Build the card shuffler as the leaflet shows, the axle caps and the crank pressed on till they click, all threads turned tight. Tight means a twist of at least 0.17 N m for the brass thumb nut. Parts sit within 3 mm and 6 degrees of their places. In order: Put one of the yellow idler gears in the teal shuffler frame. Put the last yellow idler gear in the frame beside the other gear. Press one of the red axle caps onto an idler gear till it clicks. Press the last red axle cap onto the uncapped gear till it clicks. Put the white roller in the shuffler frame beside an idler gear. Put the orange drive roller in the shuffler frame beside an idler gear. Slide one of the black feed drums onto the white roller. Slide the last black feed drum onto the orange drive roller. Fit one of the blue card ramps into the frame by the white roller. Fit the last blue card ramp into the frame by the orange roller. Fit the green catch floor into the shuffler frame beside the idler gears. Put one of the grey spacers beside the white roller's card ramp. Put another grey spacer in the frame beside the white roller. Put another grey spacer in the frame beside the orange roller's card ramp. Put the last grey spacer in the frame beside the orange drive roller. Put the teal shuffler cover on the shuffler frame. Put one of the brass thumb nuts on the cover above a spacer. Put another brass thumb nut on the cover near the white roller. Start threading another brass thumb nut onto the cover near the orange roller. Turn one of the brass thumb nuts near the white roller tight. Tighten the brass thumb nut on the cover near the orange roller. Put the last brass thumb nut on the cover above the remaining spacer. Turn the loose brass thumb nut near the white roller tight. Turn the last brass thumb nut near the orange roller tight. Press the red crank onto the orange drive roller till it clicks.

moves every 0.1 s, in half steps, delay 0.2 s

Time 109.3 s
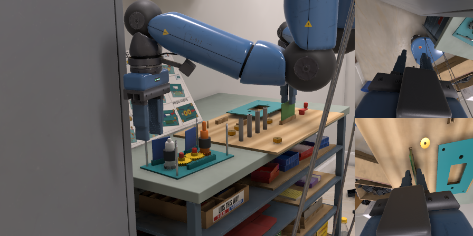C513 R586594666500600500421500562017e603530588 L478570502500600500553500585039e552532478

hold
hold
hold
R500500500500500500483
hold
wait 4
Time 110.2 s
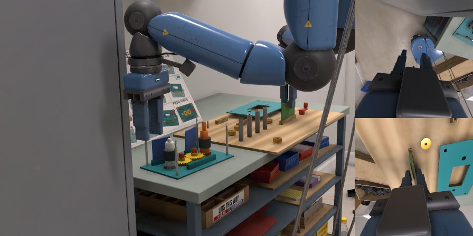C513 R586596666500600500421500562008e603530588 L478570502500600500553500585039e552532478

R500490500
R500472500
R495448493
R487426482
R472424464500502500500
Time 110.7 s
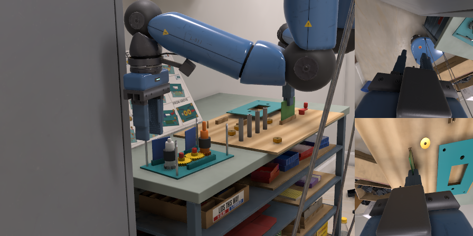C513 R586591666500600500421500562002e603530587 L478570502500600500553500585039e552532478

R453438440
R439460425497502500500
R434478417497504500500
R433488415
R431494414498502501500
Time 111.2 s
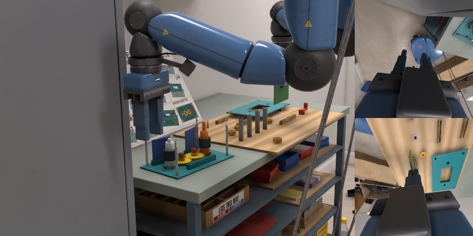C513 R575575652500600501422500563002e604532577 L478570502500600500553500585039e551532478

R431496414
R431496414498504501500
R431494414
R430494415498502501500
R430496415498502501500
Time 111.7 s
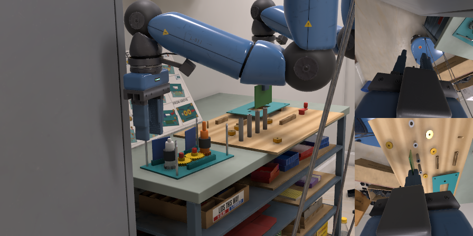C513 R556573628501600501424500565002e608532569 L478570502500600500553500585039e551532478

R431496414498504501500
R431496414
R431496414498502501500
R429494413498502501500
R429494413498504501500
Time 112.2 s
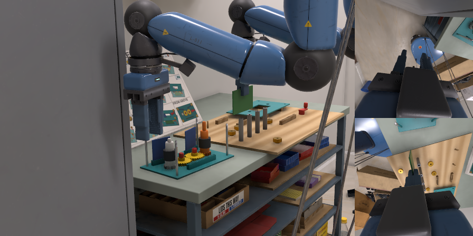C513 R537572604501600501426500567002e606532571 L478570502500600500553500585039e552532478

R430494412
R430496412498502501500
R433504415498502501500
R436516420498504501500
R449542435
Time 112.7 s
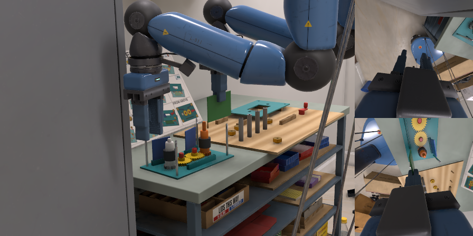C513 R518571581500600501428500569002e593531572 L478570502500600500553500585039e552532478

R468574459
R483584480
R494572492
R498548497
R499520498
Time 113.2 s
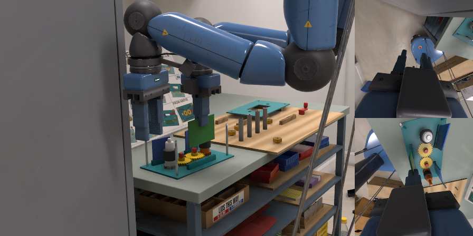C513 R508587568500600500429500570002e588530570 L478570502500600500553500585039e551532478

hold
R500500500
hold
R501502502
R503506500
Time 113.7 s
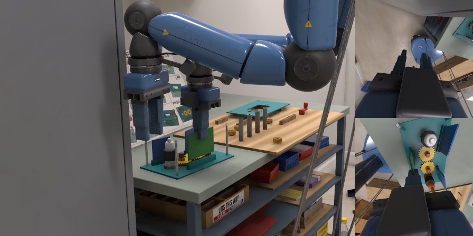C513 R508591568500600500429500570002e588530570 L478570502500600500553500585039e552532478

R503512500
R502514499
R499516498
R500522500
R500518500
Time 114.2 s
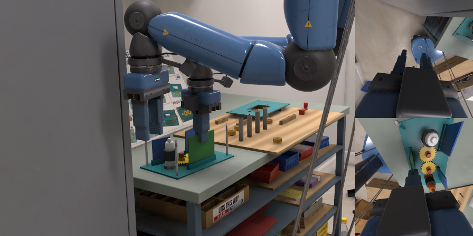C513 R508594568500600500429500570002e588530570 L478570502500600500553500585039e552532478

R500508500
hold
hold
R500502500500500500526
hold
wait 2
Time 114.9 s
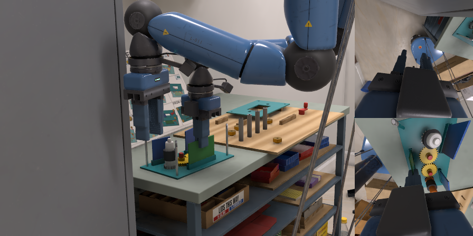C513 R508597568500600500429500570002e588530570 L478570502500600500553500585039e552532478

hold
hold
R500484500
R500460500
R510446515500502500500
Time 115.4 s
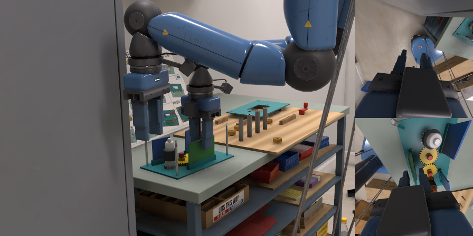C513 R508597568500600500429500570028e588530570 L478570502500600500553500585039e552532478

R529442541500504500500
R544454562499506498500
R553472575499508498500
R558486582500510500500
R557494584502510499500
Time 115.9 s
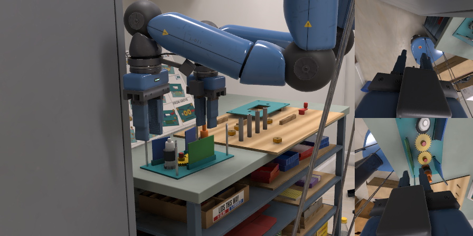C513 R515583578500600500431500573028e596531572 L478570502500600500553500585039e551532478

R557498584502510499500
R557500584502508499500
R556504583502508499500
R557510580502510499500
R548518567502508499500
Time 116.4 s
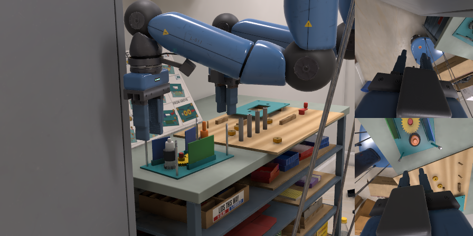C513 R531582601500600499438500578028e605532571 L478570502500600500553500585039e552532478

R534528547502504499500
R519528526502502499500
R507514510
hold
hold
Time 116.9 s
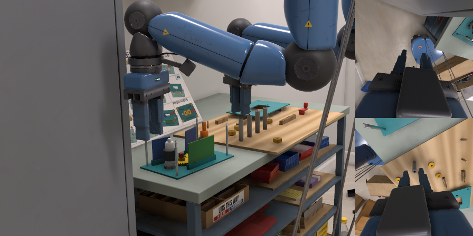C513 R540587615500600500442500582028e606532571 L478570502500600500553500585039e552532478

hold
R501518502
R501536502
R501538502
R500532500
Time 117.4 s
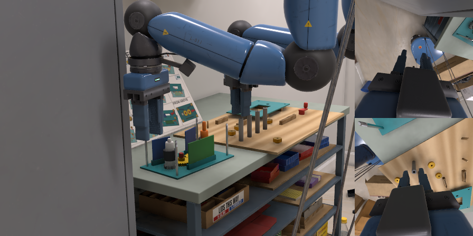C513 R540590615500600500442500582028e607532571 L478570502500600500553500585039e551532478

R500518500
hold
hold
R502500499500500500481
hold
hold
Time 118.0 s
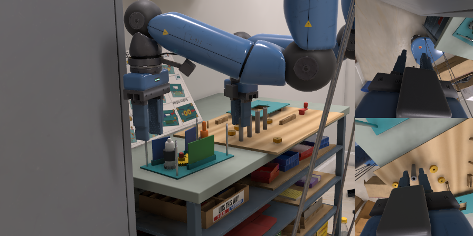C513 R540596615500600500442500582028e606532571 L478570502500600500553500585039e552532478

hold
hold
hold
R500496500
R500480500
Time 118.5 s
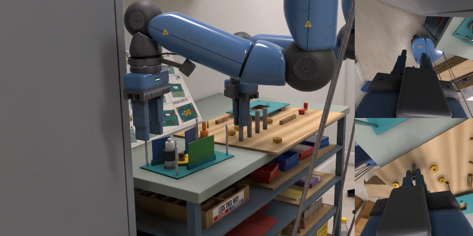C513 R540596615500600500442500582012e606532571 L478570502500600500553500585039e552532478

R496462498
R481450487500502500500
R459444473500504500500
R437450456500506500500
R420462446498510501500
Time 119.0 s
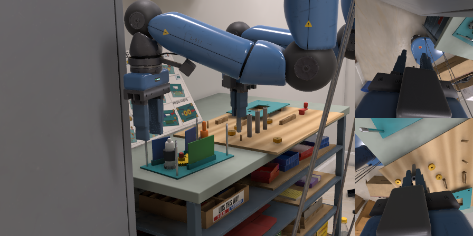C513 R536586612500600501443500582012e605532572 L478570502500600500553500585039e552532478

R414472441497510500500
R411474441497510500500
R411474441498510501500
R413476439498510501500
R413476439500510500500
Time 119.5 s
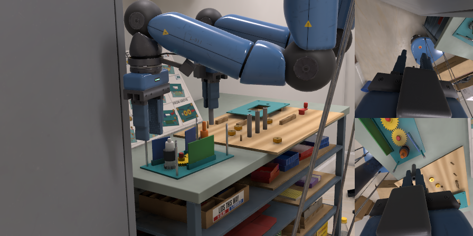C513 R512577596500600500451500587012e588530575 L478570502500600500553500585039e552532478

R413474439500510500500
R412474438498510501500
R411476441500510503500
R412482442500510503500
R419490445498508501500
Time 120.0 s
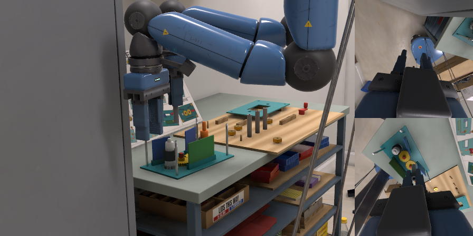C513 R487570579500600500460500592012e566523573 L478570502500600500553500585039e552532478

R437506456500506500500
R458520471500504500500
R481516487
hold
R501500502
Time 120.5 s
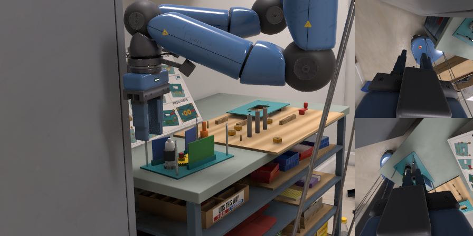C513 R472572568501600500465500594012e552514570 L478570502500600500553500585039e552532478

hold
hold
R502504499500500503500
R502510499
R503512500
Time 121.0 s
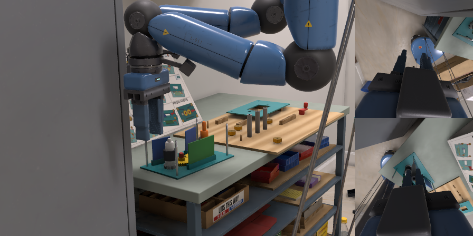C513 R472572569499600500465500594012e553514570 L478570502500600500553500585039e552532478

R501514502
R501528502
R500540500
R500548500
R502558499
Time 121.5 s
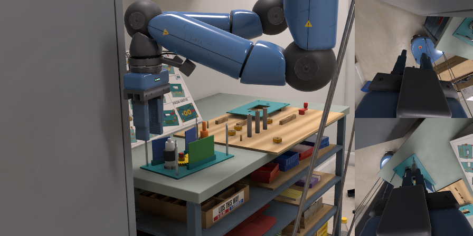C513 R472579569499600500465500594013e553514570 L478570502500600500553500585039e552532478

R501566502
R500556500
R500546500
R502536499
R500518500
